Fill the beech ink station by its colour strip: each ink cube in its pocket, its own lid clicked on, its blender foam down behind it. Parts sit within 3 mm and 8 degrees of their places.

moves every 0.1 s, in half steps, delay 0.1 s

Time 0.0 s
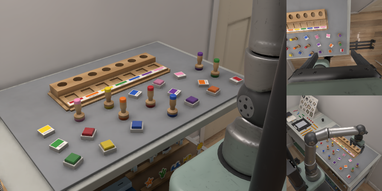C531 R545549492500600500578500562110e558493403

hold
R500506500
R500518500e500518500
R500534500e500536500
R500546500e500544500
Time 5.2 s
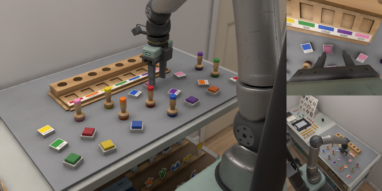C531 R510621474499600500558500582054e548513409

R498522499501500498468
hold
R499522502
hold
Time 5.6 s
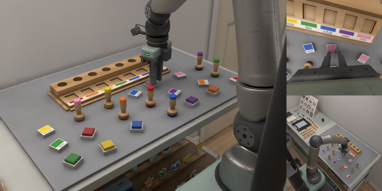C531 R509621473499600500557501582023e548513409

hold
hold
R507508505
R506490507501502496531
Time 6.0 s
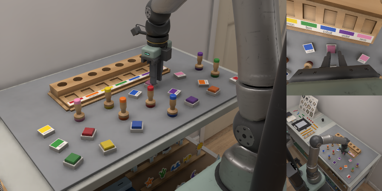C531 R509621473498600499557502582023e548513409

R502456505
R494424504
R486412510
R479418516
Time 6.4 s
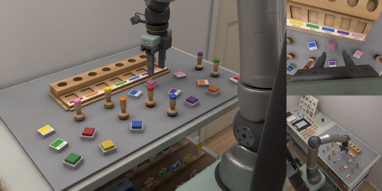C531 R508609474499600500558501582054e551512405

R477436515
R480456514
R486476510
R493488506
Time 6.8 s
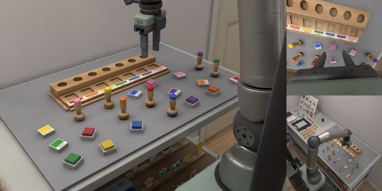C531 R504596478500600500558500582054e551512404

hold
hold
hold
R501512498
R501526496501502498500
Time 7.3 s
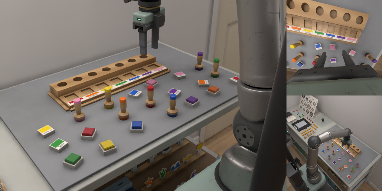C531 R503595478500600500558500582054e550512405

R500540494501504498500
R501550492500506500500
R503556491500506500500
R503558491500506500500
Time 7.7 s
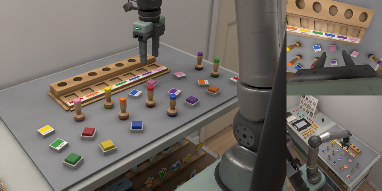C531 R504604477500600500560500580054e549512406

R503552491500506500500
R503544492500506500500
R502532494
R501520496502502501500
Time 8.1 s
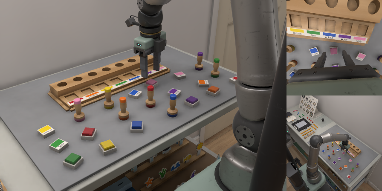C531 R504615475501600500564500577054e547513409

R501510498
hold
hold
hold
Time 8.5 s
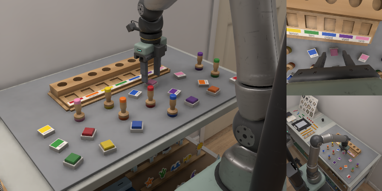C531 R504618474500600501564499577054e547513409

R501512496
R504524495
R503524497
R501518498
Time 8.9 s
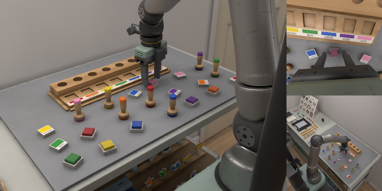C531 R505621474500600501564499577054e547513410

R500512500
R500506500
R500502500
R500502500500502500468
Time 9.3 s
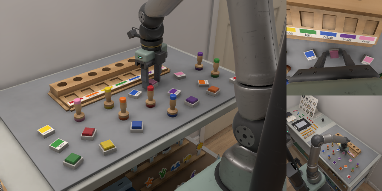C531 R505623474500600501564499577054e546514411

hold
R500500500
hold
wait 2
R500486500500502500500
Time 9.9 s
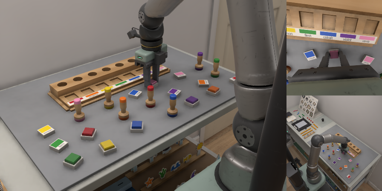C531 R505624474500600501565499576032e546514411

R500472504500504500500
R503460516500506500500
R503454533498510499500
R506460560498510499500
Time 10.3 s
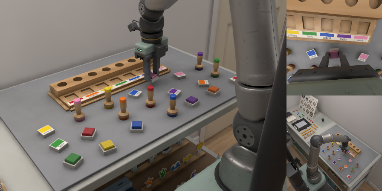C531 R505617476500600501568499574032e547513409

R507476584500510500500
R508492593500510500500
R508500593502508501500
R508508582502508501500
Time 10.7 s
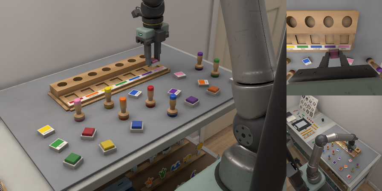C531 R507612494501600500573500568032e543516418

R507514562500510500500
R504522536500508500500
R500526511502506501500
R500520500
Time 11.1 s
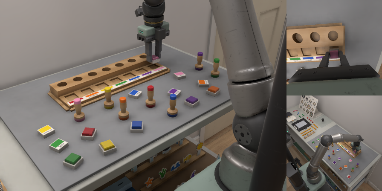C531 R508616505500600499577500563032e540522428

R500512500
R500506500
hold
hold
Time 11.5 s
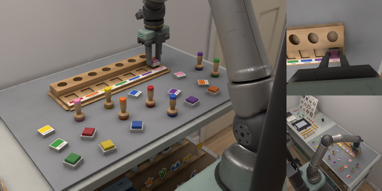C531 R508618505500600500578500563032e539522429

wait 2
R501506498
R501512498
R501512498
R501510498
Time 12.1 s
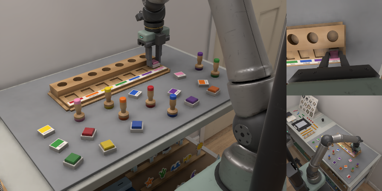C531 R508620505500600500578500563032e539522429

R500508500
R500508500
hold
hold
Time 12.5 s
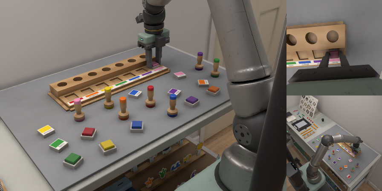C531 R508622505500600500578500563032e539523430

R500500500500500500511
hold
hold
hold
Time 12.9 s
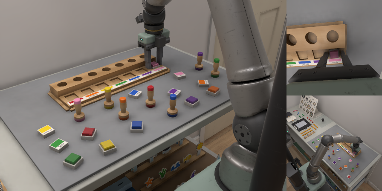C531 R508622505500600500578500563043e539523430

R500498500
R500486500
R501474498
R506462485
R514454467500498500511
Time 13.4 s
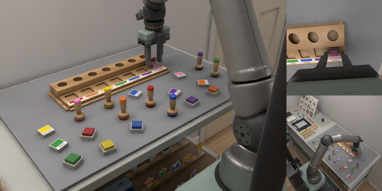C531 R508618504500600500578500563043e539522429

R526460441500496500500
R535472421
R540482410498496499500
R540490408498496499500
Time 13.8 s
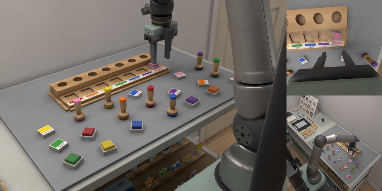C531 R515610490500600501577500564054e546515416

R538496409500496500500
R540498408500496500500
R540500408498496499500
R540502408498496499500
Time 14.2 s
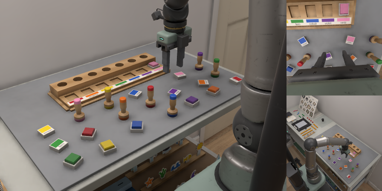C531 R523609470500600501574500567054e557510399

R540506410498496499500
R539510412498496499500
R532518426498496499500
R523524443500496500500
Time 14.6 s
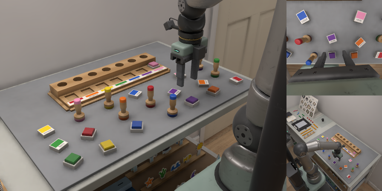C531 R532611450500600500572500569054e568510381

R514528469500496500500
R506526489498496499500
R500520500
R498512499
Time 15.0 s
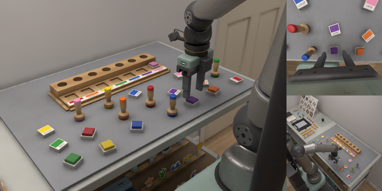C531 R534617445500600500570500571054e571510376

R500506500
hold
hold
hold
R500512500500502500500
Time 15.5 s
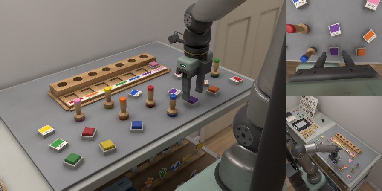C531 R534618445500600500570500571054e570510378

R499524502500504500500
R499526502
R500520500
R501512498
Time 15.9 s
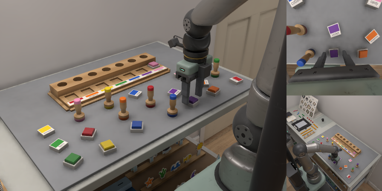C531 R534622445500600500572500570054e568510381

hold
R500502500
R499500502500500500468
R500500500
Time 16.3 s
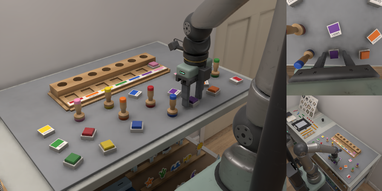C531 R534623445500600500572500570054e568510381

hold
hold
hold
hold
R499486502
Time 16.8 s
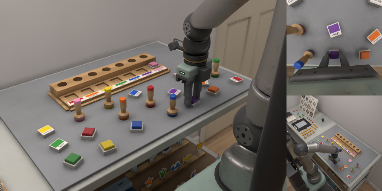C531 R534623445500600500572500570032e568510382

R495470507500502500500
R483460522502504501500
R470460542500504500500
R453468564498504499500
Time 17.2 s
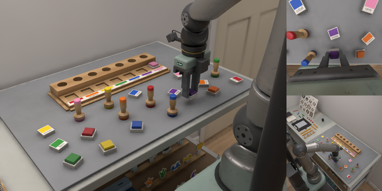C531 R532617448500600500573500568032e569510380

R440478580500504500500
R438486588
R437492590502504501500
R435498589
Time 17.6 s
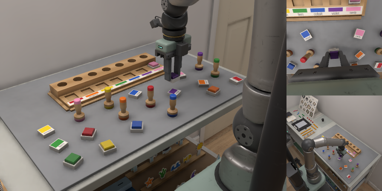C531 R519612466500600500575500567032e559510394

R435502589502504501500
R436504587
R436504585500504500500
R444508575
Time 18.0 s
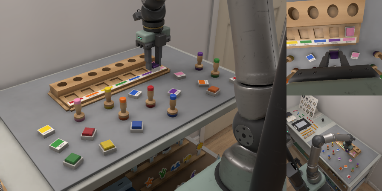C531 R505612485501600500577500564032e546514412

R456512561502502501500
R474518535501504503500
R489524513
R499522504
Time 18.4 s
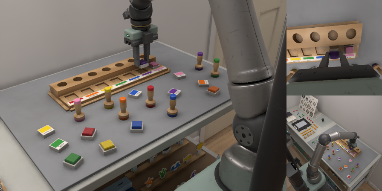C531 R497616496500600499578500562032e538520424

R500514500
hold
hold
R500500500
hold
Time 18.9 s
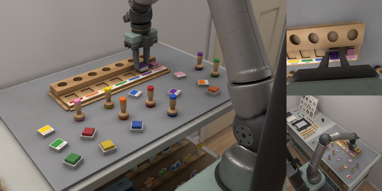C531 R497618496500600500578500562032e537521425

R500502500
R500506500
R499510502
R499512502
R500512500
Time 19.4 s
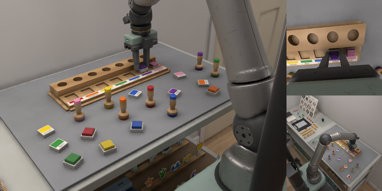C531 R497620497500600500578500562032e537521426

R500508500
R500506500
hold
hold
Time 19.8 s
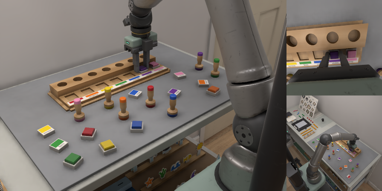C531 R497621497500600500578500562032e537522427

R500502500500500500511
hold
R500498500
R500486500
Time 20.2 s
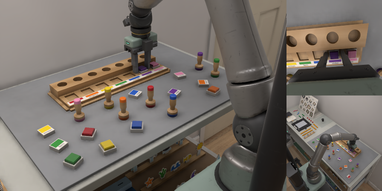C531 R497622497500600500578500562043e536522427

R501472498500502500500
R500456489500506500500
R498444476500510500511
R498444448500516500500
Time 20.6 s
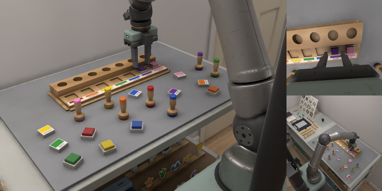C531 R497614495500600500580500560043e538520424

R497454422500520500500
R496468407500520500500
R496480402500520500500
R496488401498520499500
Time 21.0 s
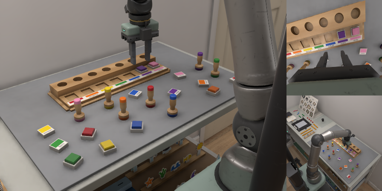C531 R496605478500600500588500547051e544514411

R494494400498520499500
R494498400498520499500
R497500399500520500500
R497500399500520500500
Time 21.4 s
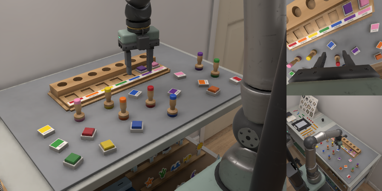C531 R495604455500600500594500533054e553510398

R495500398498520499500
R494500400498520499500
R496502401498520499500
R496512401498520499500
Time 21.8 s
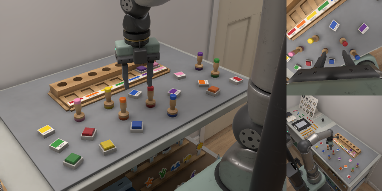C531 R494604433500600501598500518054e562509388

R495524409500520500500
R497538433500520500500
R498548459498520499500
R498546482497518501500
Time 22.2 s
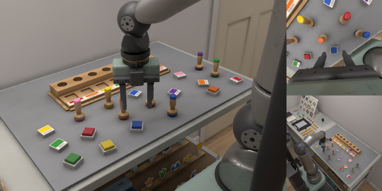C531 R493611416501600501600499503054e566510383

R500534494499514502500
R502522501500508500500
R500512500
hold
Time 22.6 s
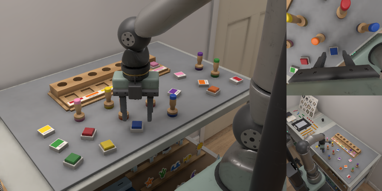C531 R493617414500600500600500494054e563509385

hold
hold
R497514501
R497526501
R498526499
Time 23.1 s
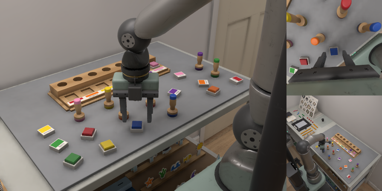C531 R493619414500600500600500494054e562509385

R501518498
R500512500
R500506500
hold
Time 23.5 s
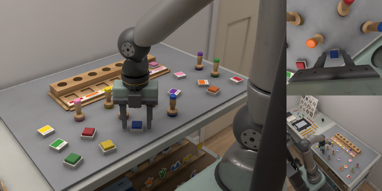C531 R493623414500600500600500494054e559509387

hold
R500500500500500500468
hold
hold
